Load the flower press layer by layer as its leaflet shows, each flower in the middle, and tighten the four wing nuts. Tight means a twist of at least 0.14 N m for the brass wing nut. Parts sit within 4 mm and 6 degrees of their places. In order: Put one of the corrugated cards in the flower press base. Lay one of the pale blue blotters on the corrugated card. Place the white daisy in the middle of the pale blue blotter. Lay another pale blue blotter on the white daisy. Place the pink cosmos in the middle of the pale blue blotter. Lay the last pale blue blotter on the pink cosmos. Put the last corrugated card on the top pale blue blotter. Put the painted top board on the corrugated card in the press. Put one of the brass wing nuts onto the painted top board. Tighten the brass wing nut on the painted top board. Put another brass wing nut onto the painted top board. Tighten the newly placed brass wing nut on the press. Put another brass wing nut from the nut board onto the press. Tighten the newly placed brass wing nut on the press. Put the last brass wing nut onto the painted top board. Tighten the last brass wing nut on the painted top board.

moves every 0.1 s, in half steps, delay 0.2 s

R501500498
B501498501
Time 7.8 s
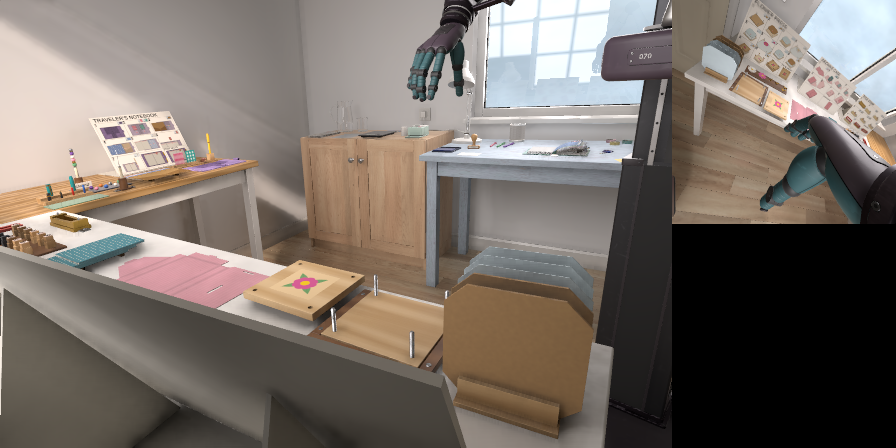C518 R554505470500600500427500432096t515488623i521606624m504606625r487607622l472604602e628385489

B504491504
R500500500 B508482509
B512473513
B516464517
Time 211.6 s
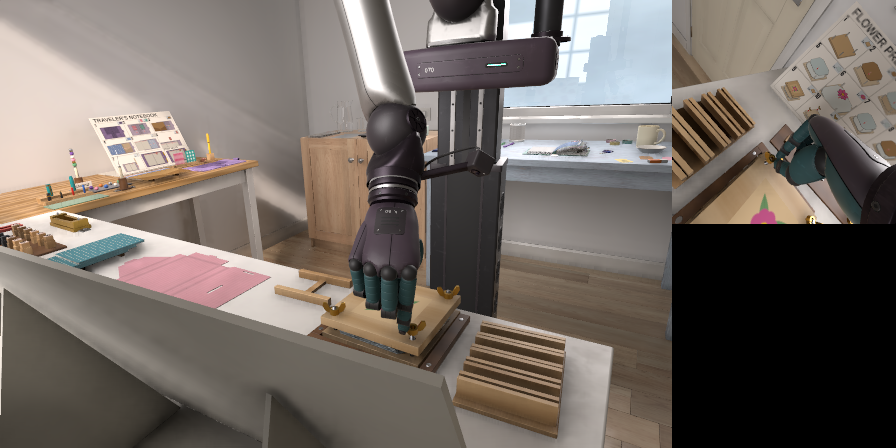C518 R513565355500600500475500403000t515537624i517551625m507544567r490542559l478541554e500434416

R501500506
hold
R502500501
R502504501
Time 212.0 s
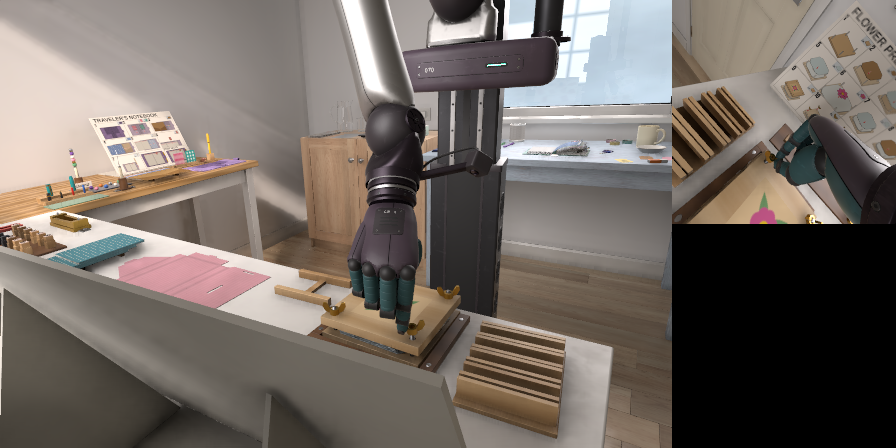C518 R513565356500600500475500403000t515537624i517551625m507544567r490542559l478541554e500434417

R502506501
hold
R502502501t501506499i501493498m500500499
Rr500500499
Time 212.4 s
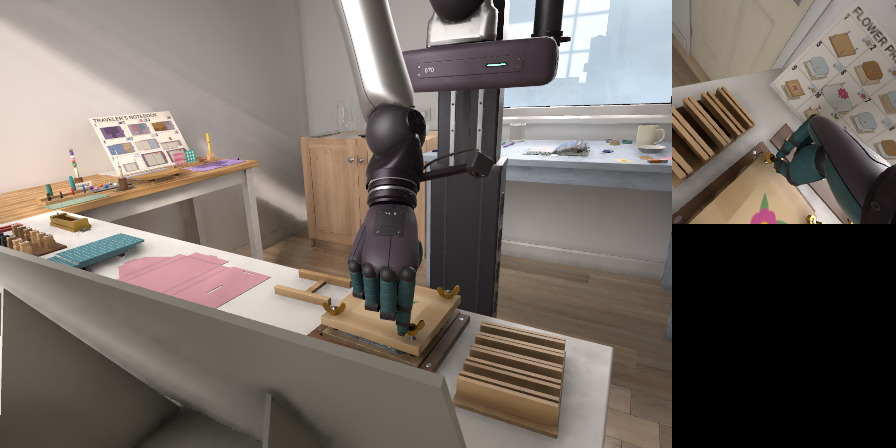C518 R513566356500600500475500403000t515537624i517551625m507544567r490542559l478541554e500434416

Rt502506499l500500499
Rt502507498
hold
hold
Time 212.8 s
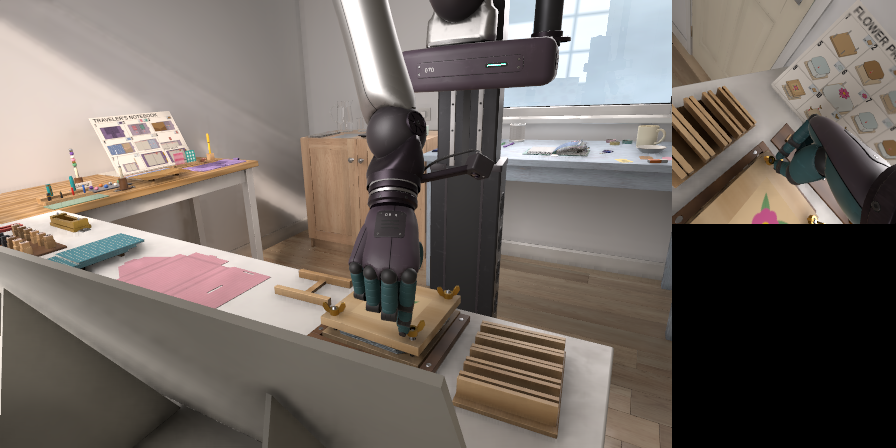C518 R513566356500600500475500403000t514536625i517550625m507544566r490542559l478541553e500435416

Rt501504499i500498499
Rt500500501i500501500
Rt500498500i500502501
Rt500497499i499505501
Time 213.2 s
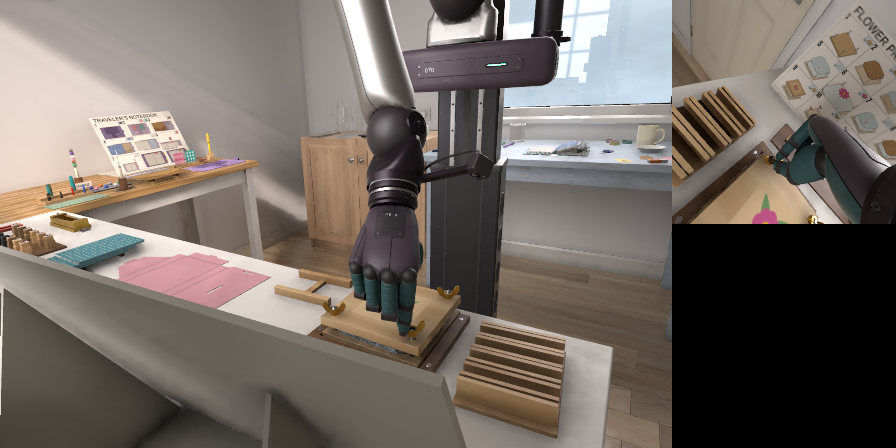C518 R513566356500600500475500403000t514535625i517549625m507544566r490542559l478541553e500435416

Rt501491499i498517502m500500502r500500502l500500502
Rt501484499i498519500m500499505r500500503l500500503
Rt501490500i499517499m500500506r500500504l501498505
Rt500499500i499508499m500500502l501498503
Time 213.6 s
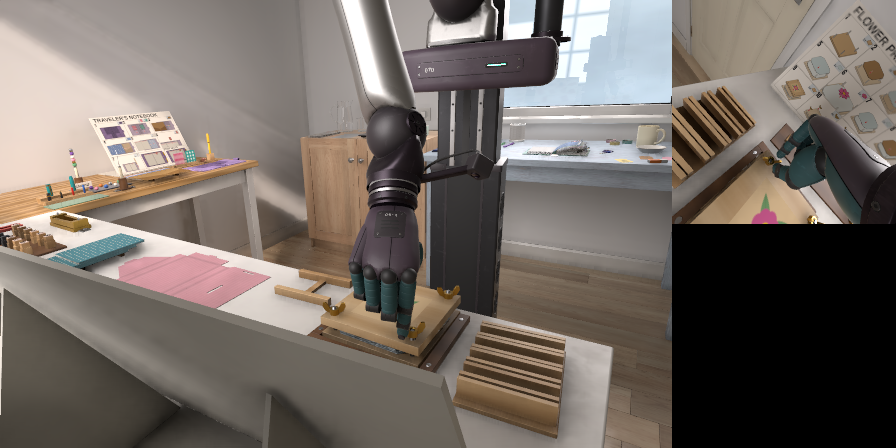C518 R513566356500600500475500403012t515525625i516561626m507544569r490542560l478541555e500435416

Rm500500502r500500502l501499503
Rm499500502r500500502
R502500504
R506504506m500500502r500499501l500500501
R515506503m500500501r500499501
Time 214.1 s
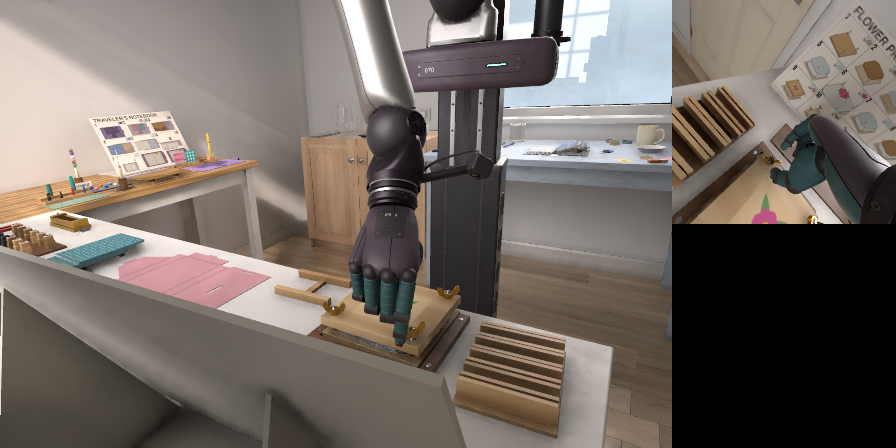C518 R513566356500600500475500403017t515524625i515570625m506543573r490542564l479539559e500435416

R528504497
R534502484r500499501
R530500472
R515498462
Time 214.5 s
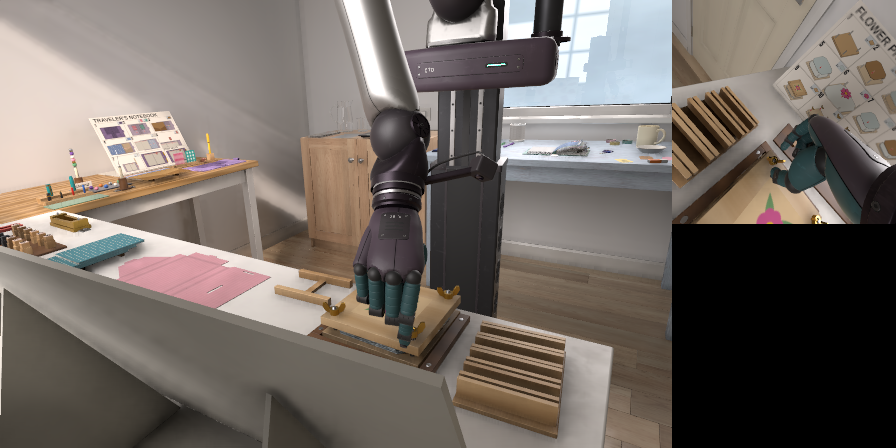C518 R516567355500600500475500403017t515524625i515570625m506543574r490541565l479539560e502435414

R498498460
R480498468
R463498483t502505499
R457498489t501507499
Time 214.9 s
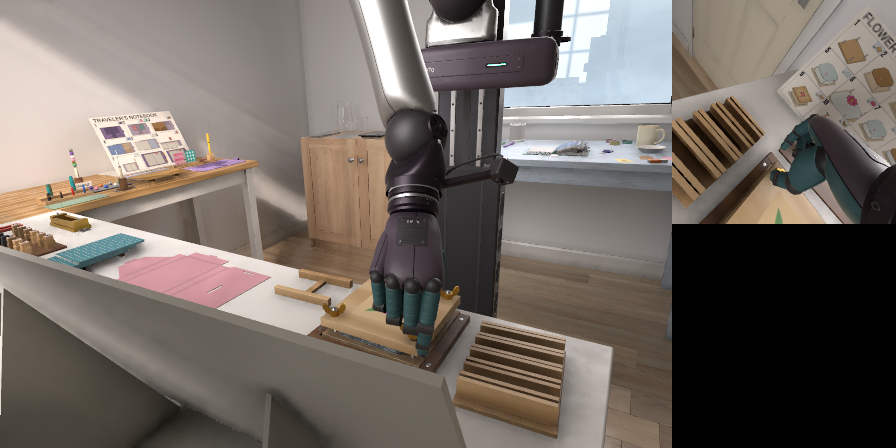C518 R518567350500600501475501403021t514520625i515570625m506543574r490540566l479539560e505435411

R458498484t497509499
R460498488t493509499
R461498505t491509499
R473498530t492506498
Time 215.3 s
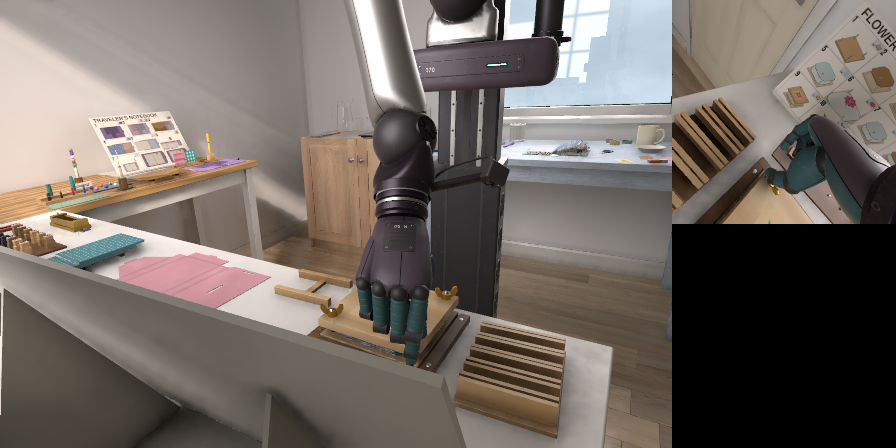C518 R514567347501600501475501403021t523520625i515570625m506543574r490540566l479539560e505436411

R493498551t494501499
R514498552t499497500
R531498544t502495501
R539500528
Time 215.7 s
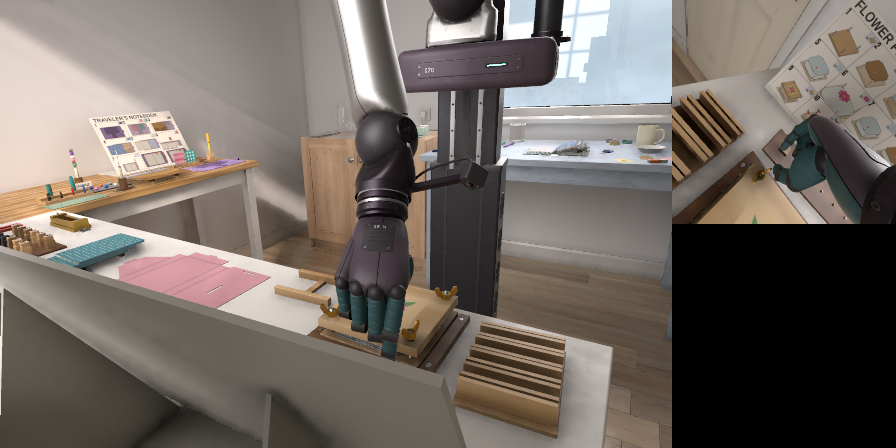C518 R509567350500600500475500403012t513530623i515570625m506543574r490540566l479539560e501436414

R546500511e513500487
R542500492e522504478
R534500474
R517498463
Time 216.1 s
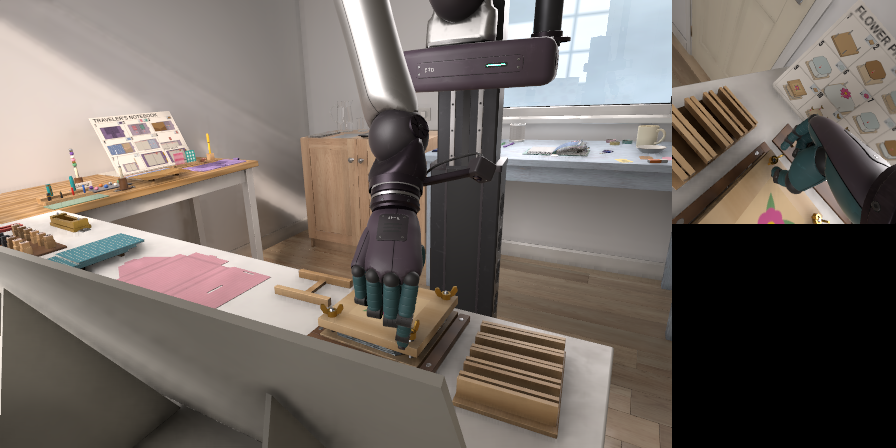C518 R515567355500600500475500403016t514525624i515570625m506543574r490540566l479539560e501435415

R500498460t502501500
R480498468t503502500
R462498482t504504500
R456498487t503506500
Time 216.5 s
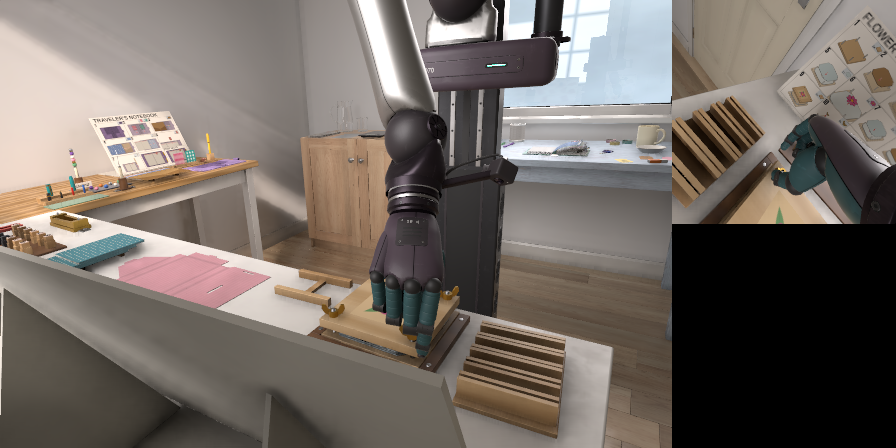C518 R518567351500600500475500403020t512521624i515570625m506543574r490540566l479539560e505436411

R458498484t499508499
R460500488t494509499
R462500506t492509499
R471498529t491507499
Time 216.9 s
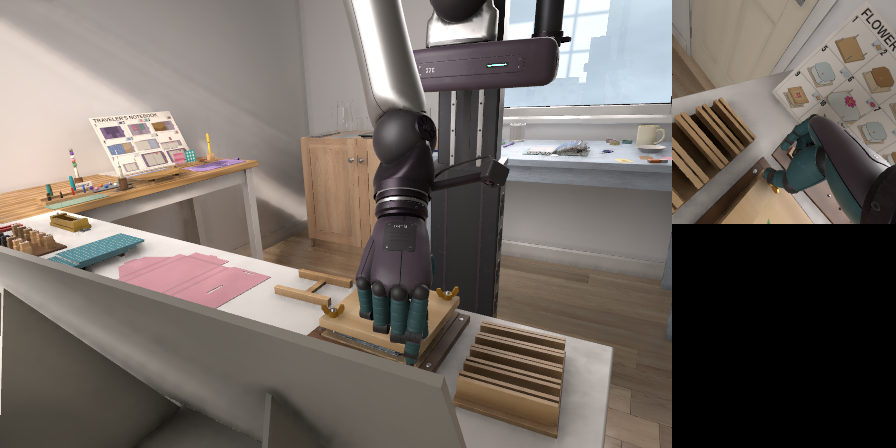C518 R514567348501600501475501403021t524520625i515570625m506543574r490540566l479539560e504436411

R491498549t492502499
R514498552t496498500
R531500544t501496500
R539500528t502495501
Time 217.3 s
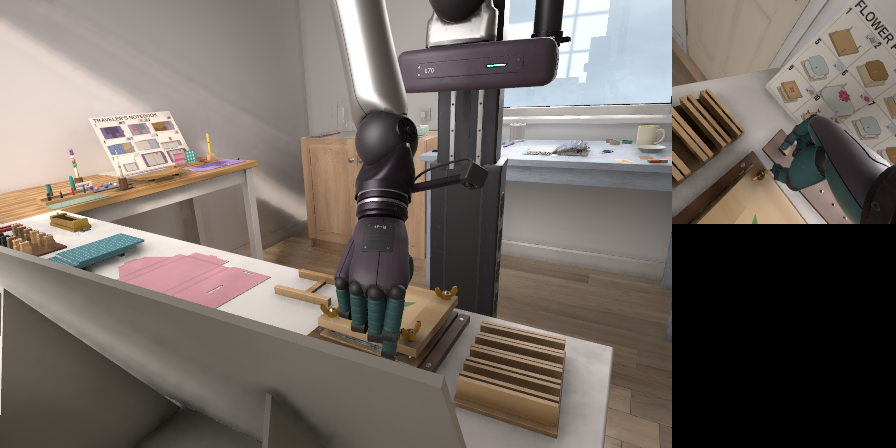C518 R509567351500600500475500403012t513530624i515570625m506543574r490540566l479539560e500436416

R544500510t502497501
R543498490
R534498474e528504473
R517498463
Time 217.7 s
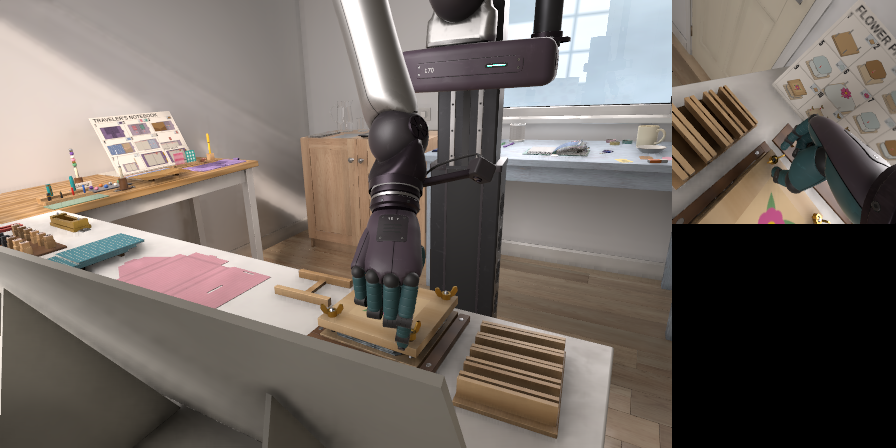C518 R514567355500600500475500403016t514525624i515570625m506543574r490540566l479539560e500436415

R499500461
R480498468t503502499
R462498482t503504499
R456498487t502506499
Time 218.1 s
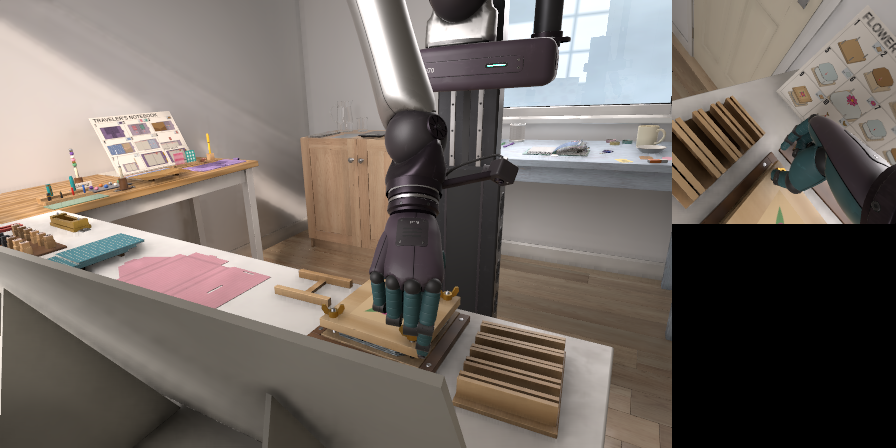C518 R518568350500600500475500403021t513521625i515570625m506543574r490540566l479539560e505436411

R457498486t498508499
R461498491t493508498
R462498506t492508498
R474498528t493505499
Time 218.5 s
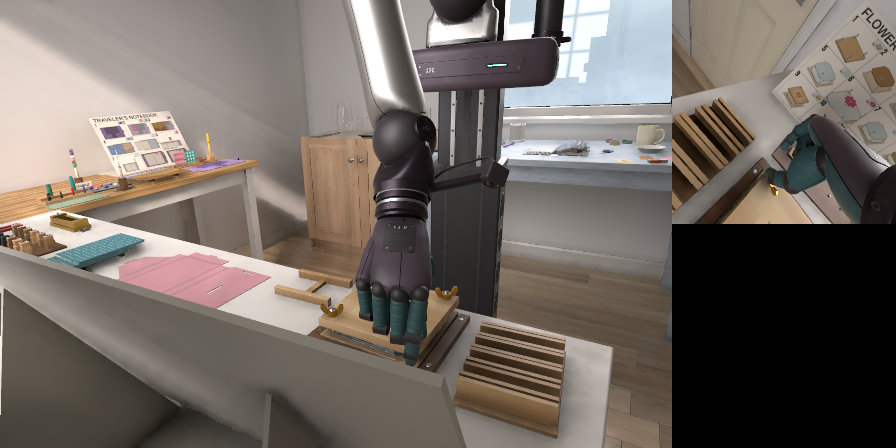C518 R514567347501600501475501403020t522521625i515570625m506543574r490540566l479539560e504437412

R492500548t495501500
R505498547t499497501
R510498533t501496501
Rt502496501
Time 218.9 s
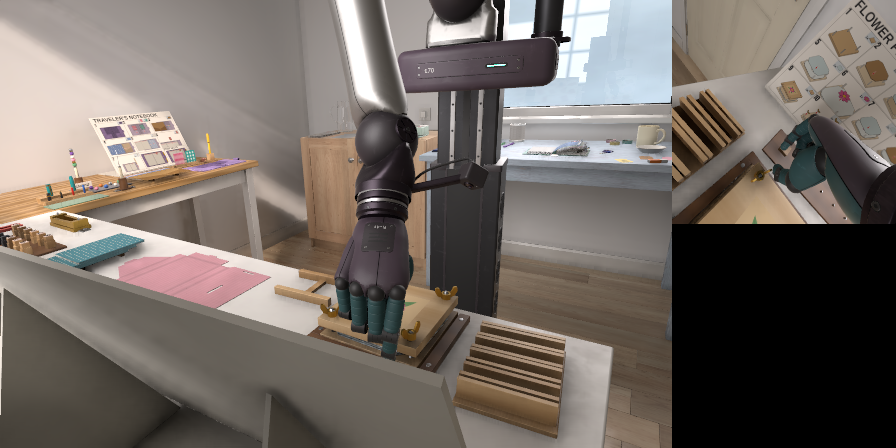C518 R509567350500600500475500403012t513529623i515570625m506543574r490540566l479539560e501437415

hold
hold
hold
hold
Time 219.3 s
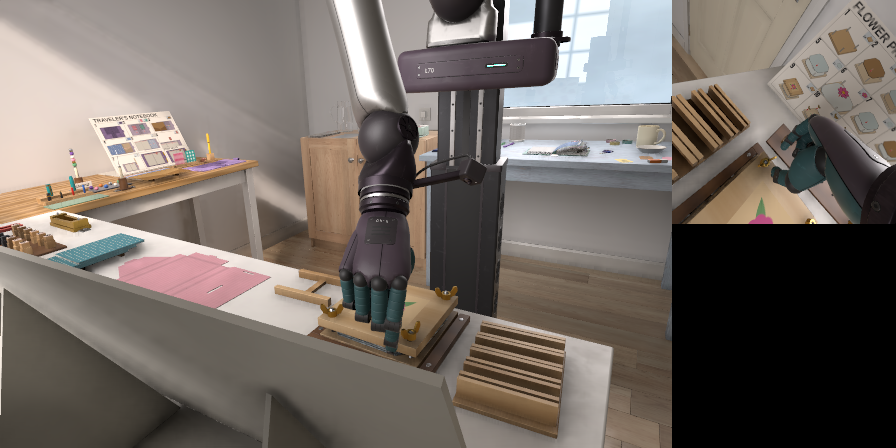C518 R510567354500600500475500403016t515525624i515570625m506543574r490540566l479539560e499436417

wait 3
R511500509
R523500513500498500500
R537500510
R541500496
R537500481
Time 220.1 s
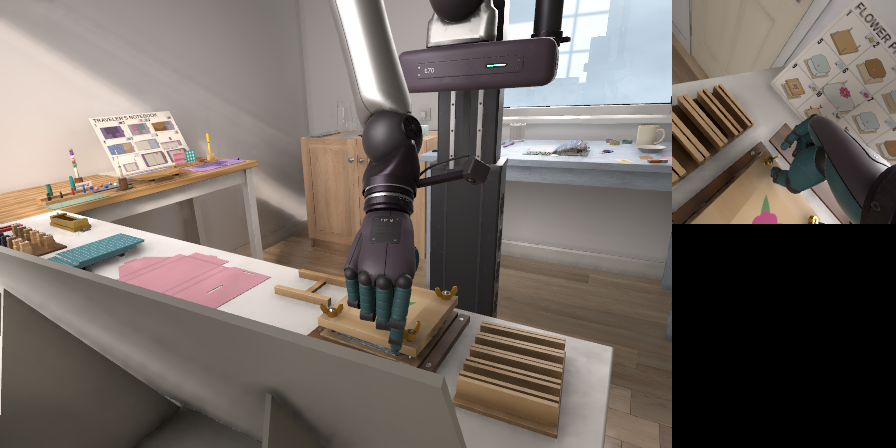C518 R512568355500600500475500403016t515525624i515570625m506543574r490540566l479539560e499436417

R526498467
R509498461
R492498461t503502500
R472498474t504505500
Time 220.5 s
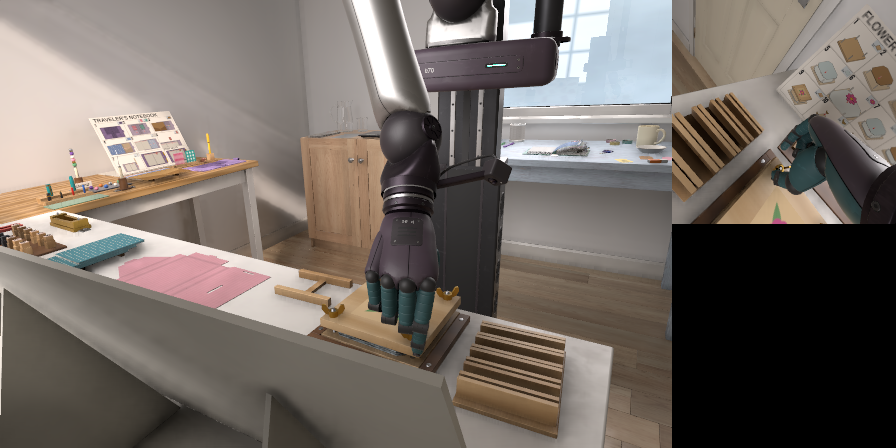C518 R517568352500600500476501403020t512521625i515570625m506543574r490540566l479539560e503436413

R455498485t503509499
R454498486t499511499
R458498484t494512498
R463498497
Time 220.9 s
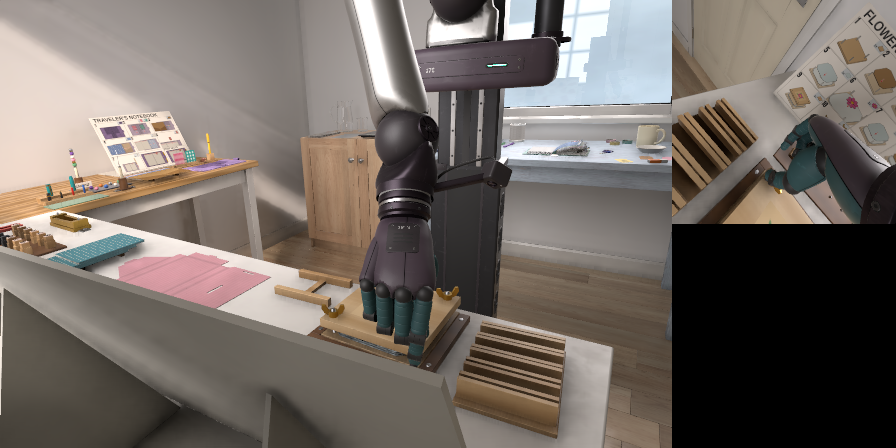C518 R515568347501600501476501403022t523519625i515570625m506543574r490540566l479539560e505436411

R469500518t493505499
R486498539t498498500e462504535
R503498550t500495501e465502535
R523500549e477500523
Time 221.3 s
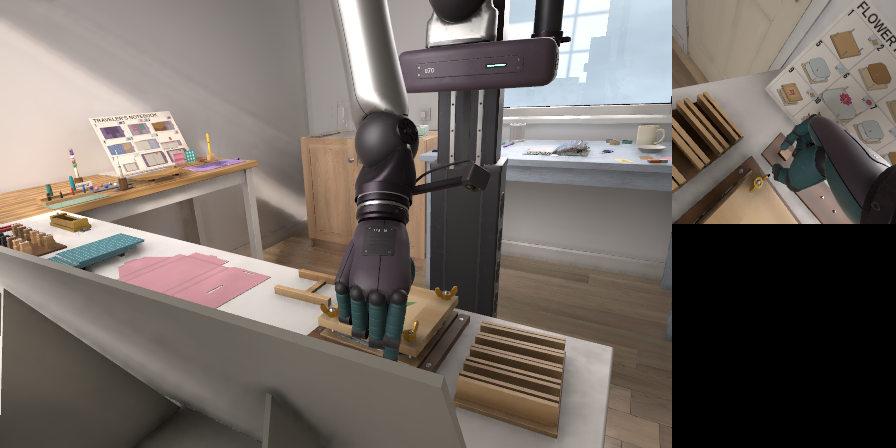C518 R508568347500600500476500403012t514530624i515570625m506543574r490540566l479539560e502437413

R535500538e492498509
R543500519e508498491
R545500501e522498478
R538500482e529500471
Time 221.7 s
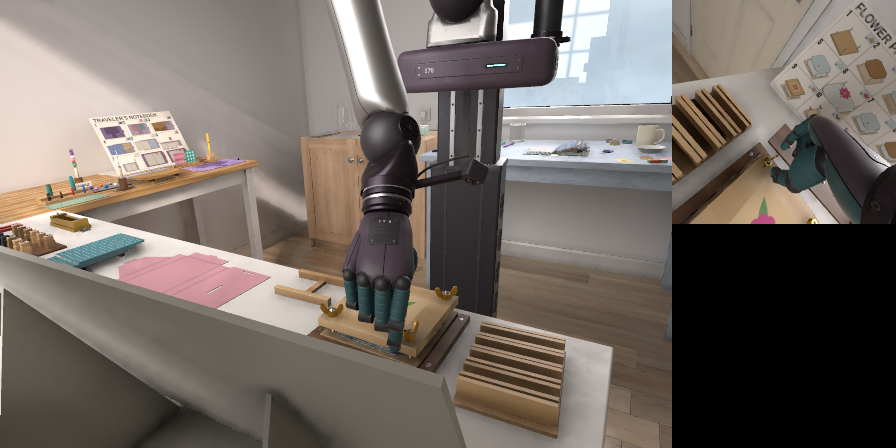C518 R512568354500600500476500403016t515525624i515570625m506543574r490540566l479539560e498437417

R525498469e533500469
R509498461e528502473
R492498461t504503500e520504480
R473498472e502506497
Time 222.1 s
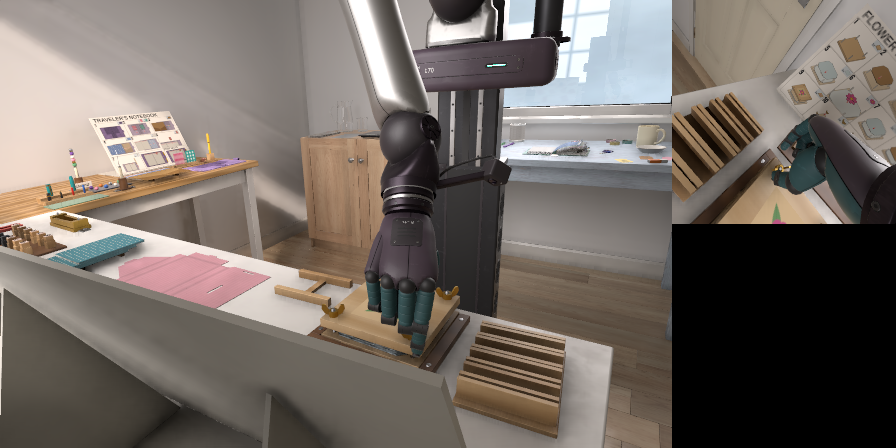C518 R517568351500600501476501403022t512519625i515570625m506543574r490540566l479539560e503437413

R458498484t503510499e490506508
R455498485t500512498
R458498484t495513498
R462498496t492511498
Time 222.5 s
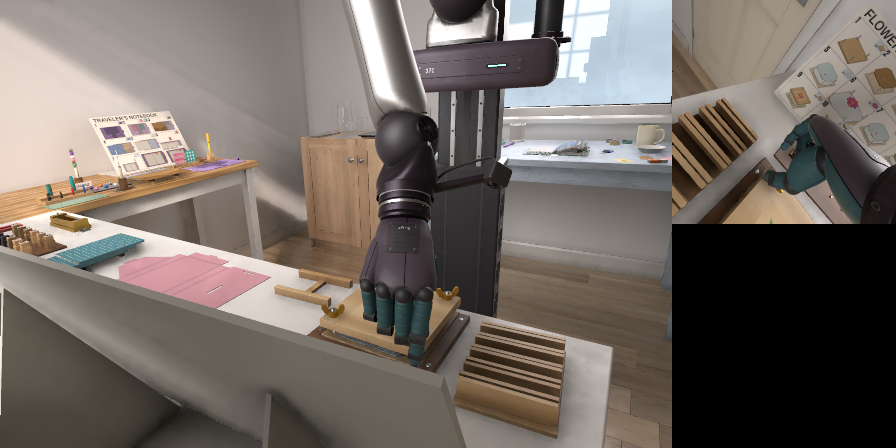C518 R515568348501600501476501403023t523518625i515570625m506543574r490540566l479539560e504437412

R467498517t493507498
R486498539t497499500
R503498550t499495501
R523500549t500494502
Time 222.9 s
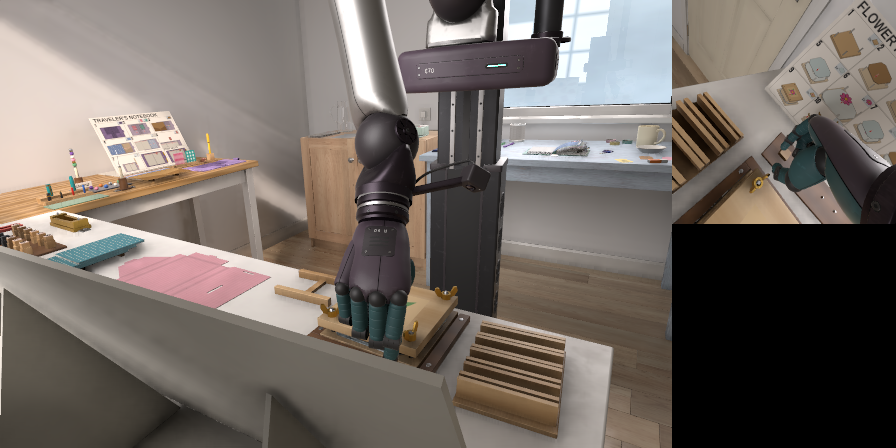C518 R508568347500600501476501403010t515531623i515570625m506543574r490540566l479539560e501438414

R535500538t501496501
R543500519
R545500501
R538498482
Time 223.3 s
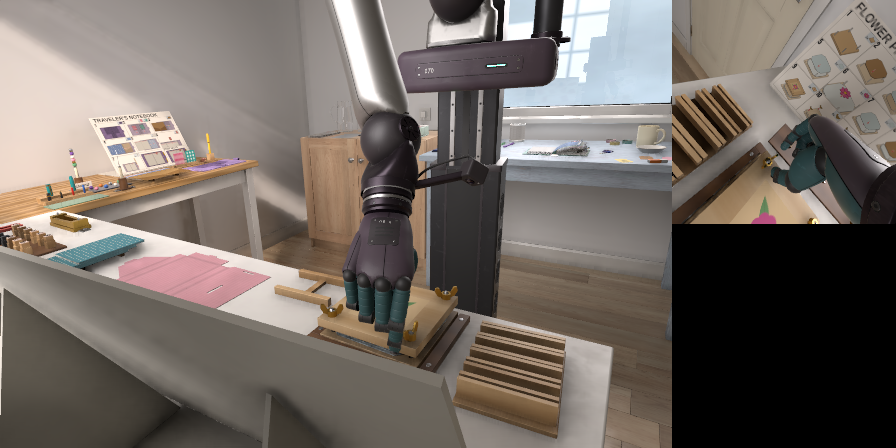C518 R512568355500600500476500403016t515525625i515570625m506543574r490540566l479539560e498437417

R525498469
R509498461
R492498461
R473498472t504506499
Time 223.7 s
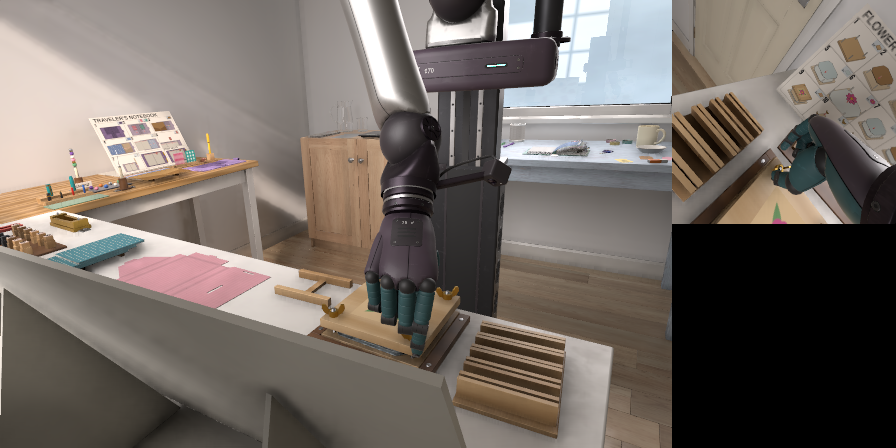C518 R517568352500600501476501403020t512521625i515570625m506543574r490540566l479539560e502437413

R458498484t503510499
R455498485t500512499
R458500484t495512498
R462500496
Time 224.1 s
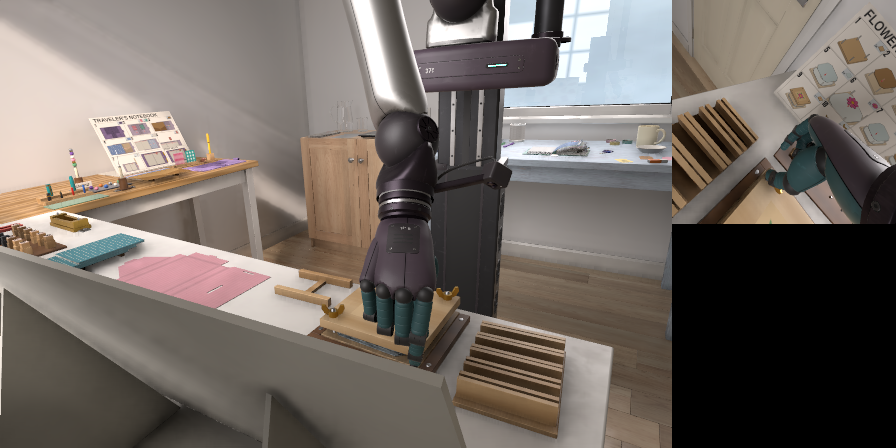C518 R515568348501600501476501403022t523519625i515570625m506543574r490540566l479539560e504437411

R469500518t493506499
R486498539t498498501
R501498549t499495501
R508498539e477500523
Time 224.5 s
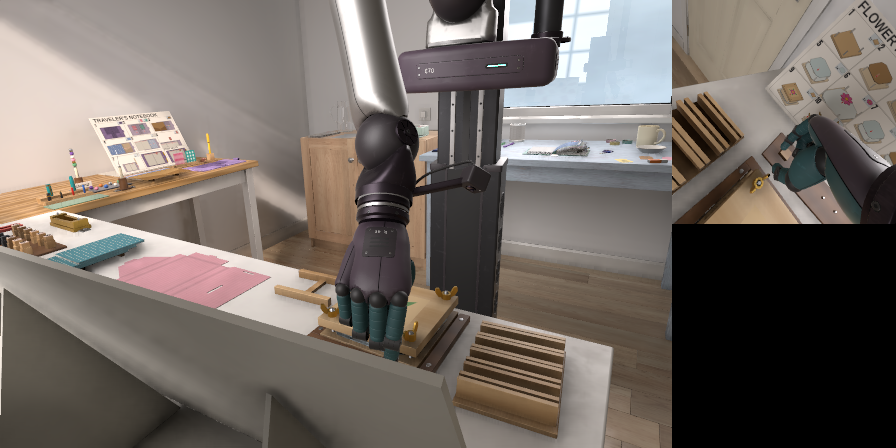C518 R508568347500600500476501403011t515530623i515570625m506543574r490540566l479539560e502438413

hold
Rt501498500
Rt501499500
hold
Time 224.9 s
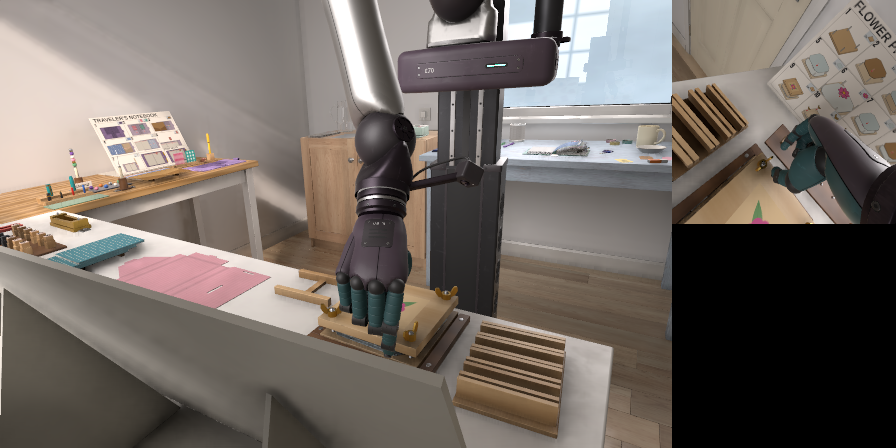C518 R509568353500600500476500403016t514525624i515570625m506543574r490540566l479539560e498437418

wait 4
R514500512
R528500519
R542500516
R545498501
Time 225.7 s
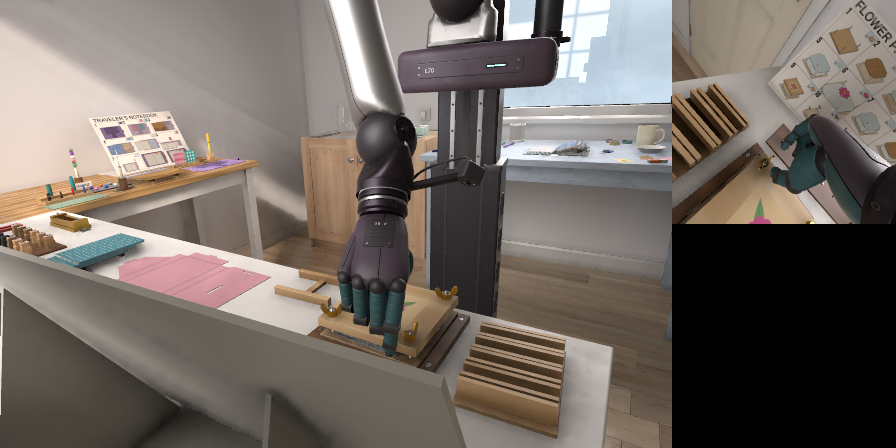C518 R510568354500600500476500403017t515524624i515570625m506543574r490540566l479539560e498437418

R538498482
R525498469
R509498461
R490498460
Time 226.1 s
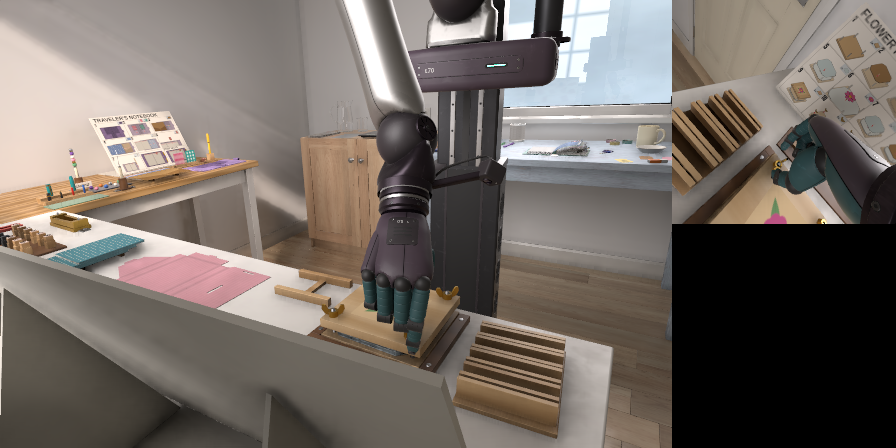C518 R517568353500600500476500403018t513523624i515570625m506543574r490540566l479539560e500437415

R471498471t504506500
R458498484t503509499
R455500485t499513499
R458500484t494513498
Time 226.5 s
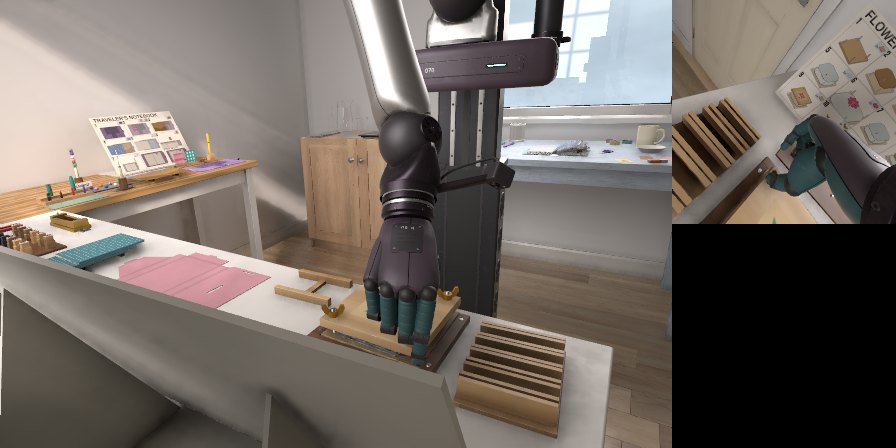C518 R516568348501600501476501403026t519516625i515570625m506543574r490540566l479539560e504437412

R460500495t492512498
R467498517t492508498
R485498541t497499500
R505498551t499495501
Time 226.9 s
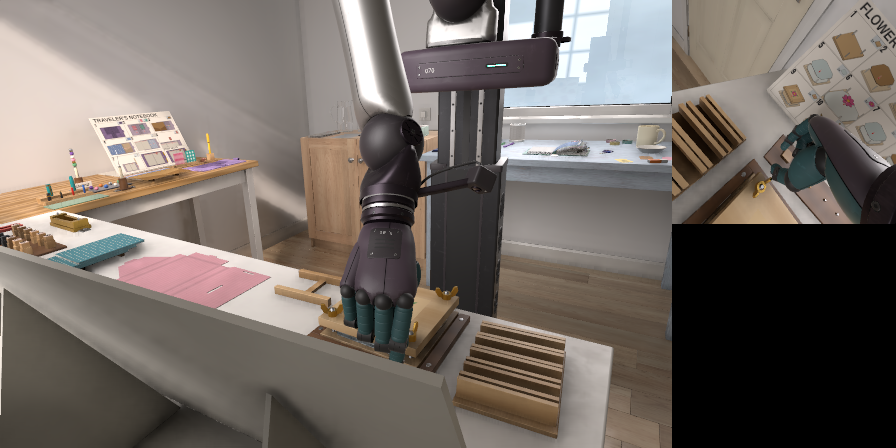C518 R509568346500600501476501403012t517529623i515570625m506543574r490540566l479539560e502438412

R523498549
R535500538t501496501e487504513
R542500520e502502497
R544500503
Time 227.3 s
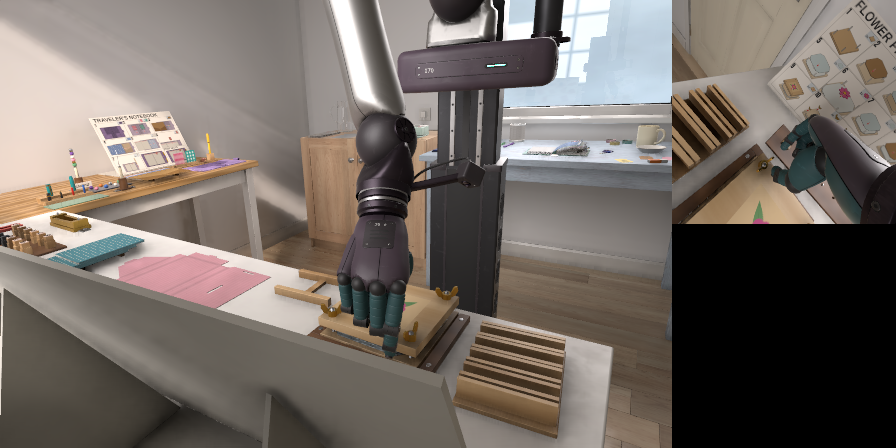C518 R510568353500600500476500403016t515526624i515570625m506543574r490540566l479539560e498437417

R538498482
R526498467
R509498461
R492498461t503503500
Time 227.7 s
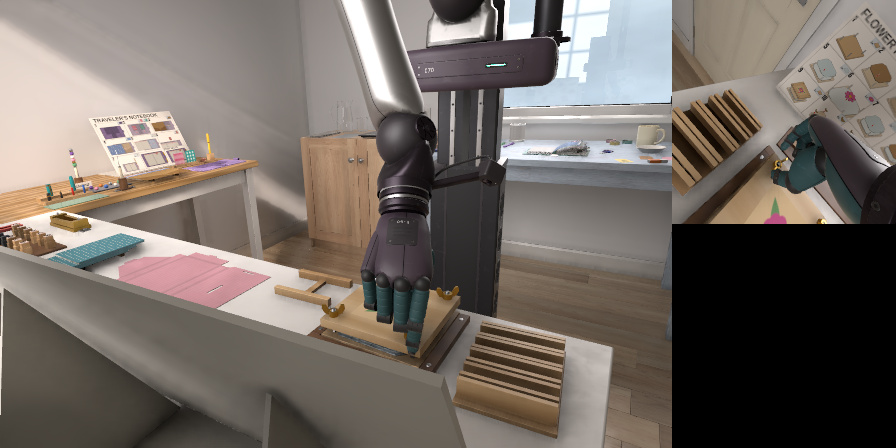C518 R517568353500600500476500403019t513522625i515570625m506543574r490540566l479539560e501437414

R473498472t503506499
R458498484t502509499
R455500485t499512498
R458500484t495511498
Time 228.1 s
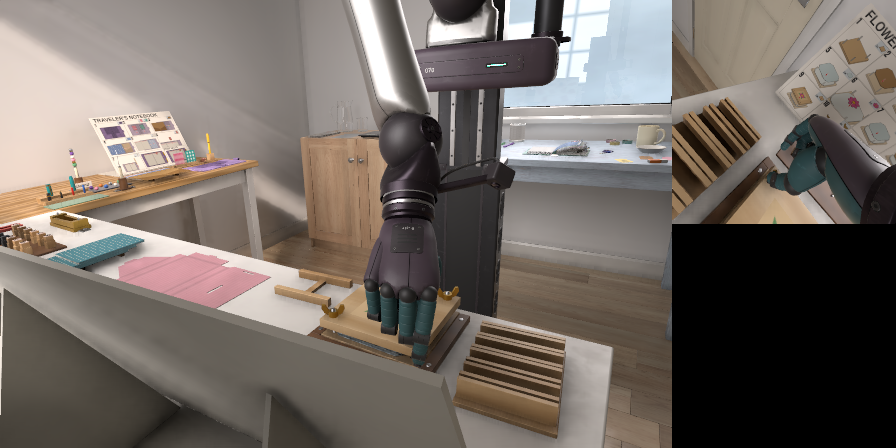C518 R516568348501600501476501403024t519517625i515570625m506543574r490540566l479539560e503438412

R460500495t492511498
R467498517t493506499
R485498541t497499500
R503496550498496499500t500495501
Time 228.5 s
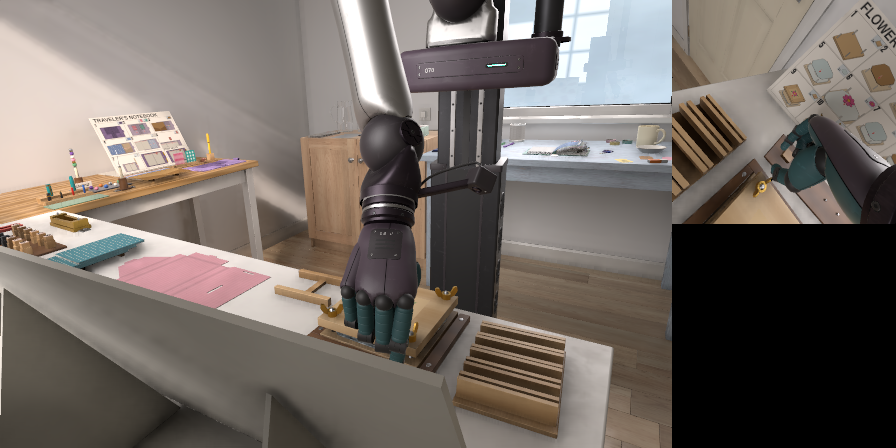C518 R509568347500600501476501403011t515530623i515570625m506543574r490540566l479539560e501438414

R516498544498472499500
R522498532500446500500
R524500521500424500500
R527498518500418500500t500499500
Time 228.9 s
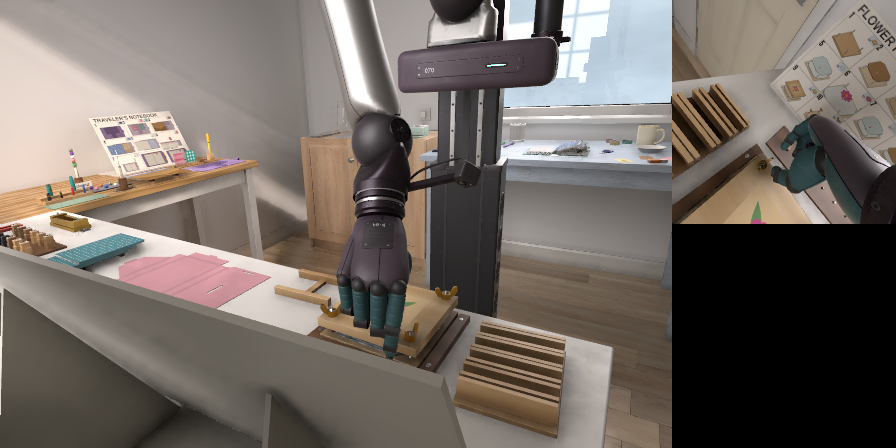C518 R510568353500600500488500401016t515525624i515570625m506543574r490540566l479539560e494439421

R521498516498426499500
R517498514498442499500t500505500i500495500
R511498509498464499500t500504500
Rt500504500i500494500
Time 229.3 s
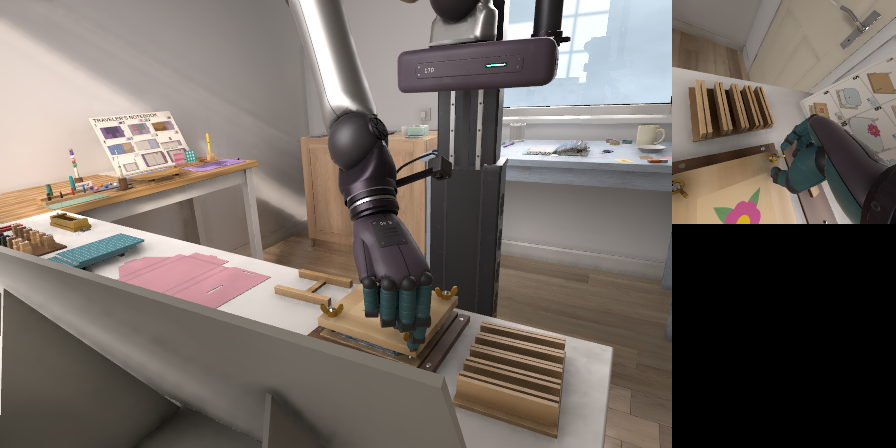C518 R514568356500600500526500404016t515525624i515570625m506543574r490540566l479539560e488444429

R502498501500494500500t500504500i501494500
hold
Rt500503500
Ri500496499
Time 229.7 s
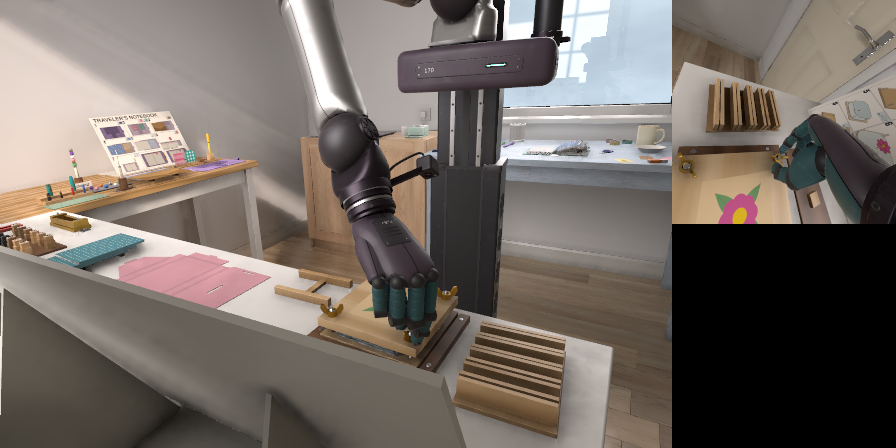C518 R515568356500600500537500407007t515531624i516562626m506543574r490540566l479539560e484448434

Rt501506498i501492497m500500498r500501498l500500498
Rt500501500i500498500m500501500r499500500l500500499
Ri499503501m500500501r500500501l500500501
R501500503t499497501i499503501l500500501
Rt500499500i500503500
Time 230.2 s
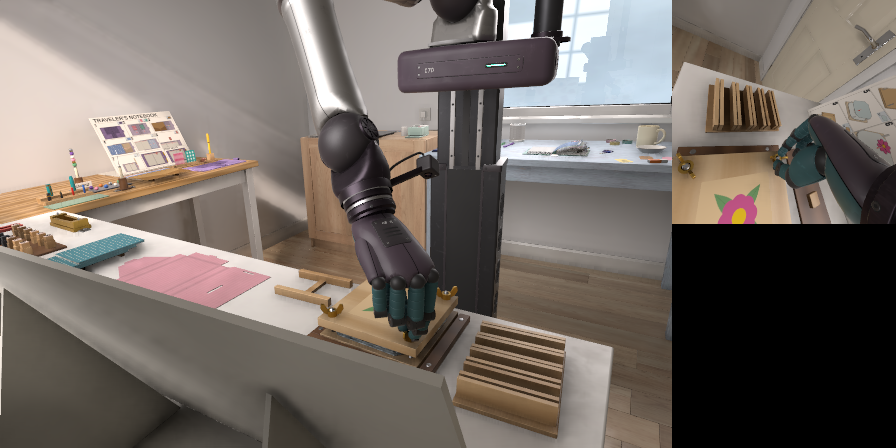C518 R515568356500600500537500407001t516535624i516558625m506544573r490540565l479539559e485448434

Ri500501500
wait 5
R504498501
hold
hold
hold
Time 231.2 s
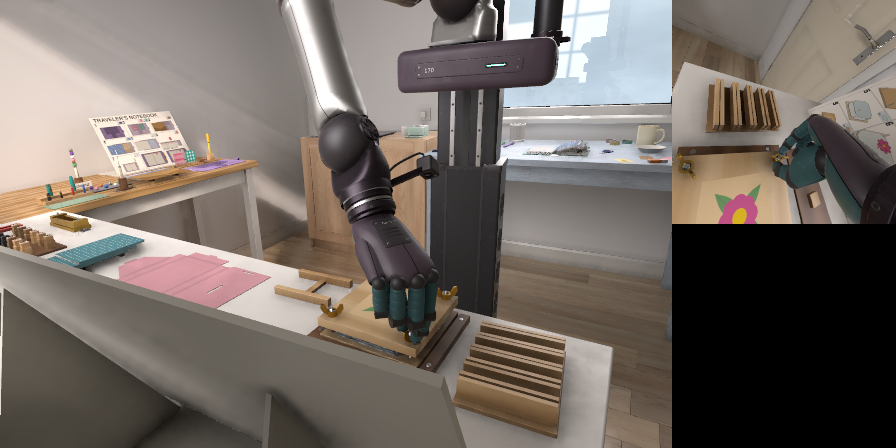C518 R515568356500600500537500407004t515533624i516560625m506544575r490540566l479539560e485448434

hold
R501500503500520500500
R502500501500542500500
R502498501500568500500e548452438
R502498501500586500500
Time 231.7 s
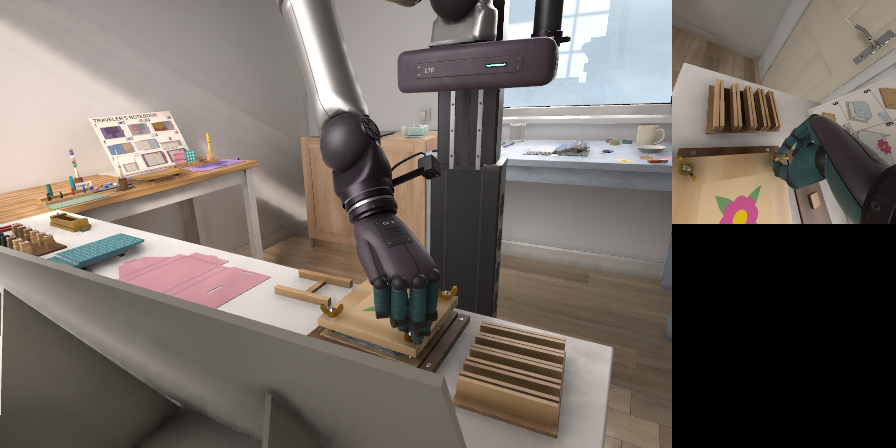C518 R515568356500600500535500406004t515533624i516560625m506544575r490540566l479539560e485447433

R499498502501598503500
R498498503501604503500e583466414
R499498502501602503500t501502501
R499498504501600503500
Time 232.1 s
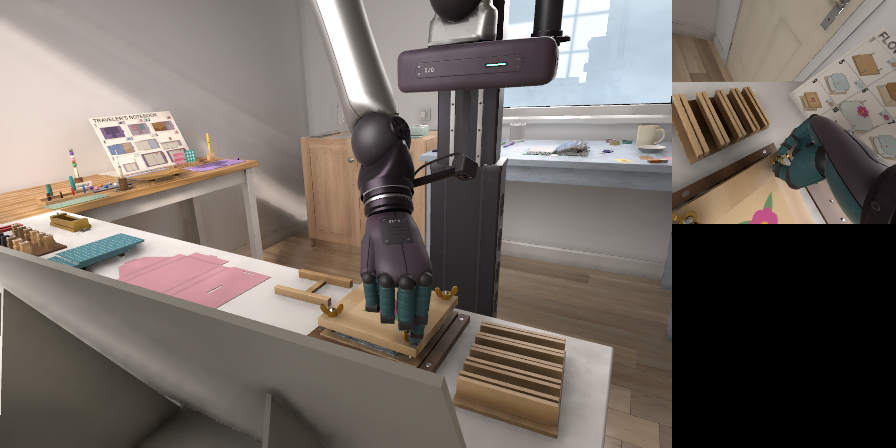C518 R516568356501600500485500401005t514532624i516560625m506544575r490540566l479539560e497438418

R499500504502590501500
R499500504502580501500
R501500503502570501500t502503499
R501500503502562501500t503504499
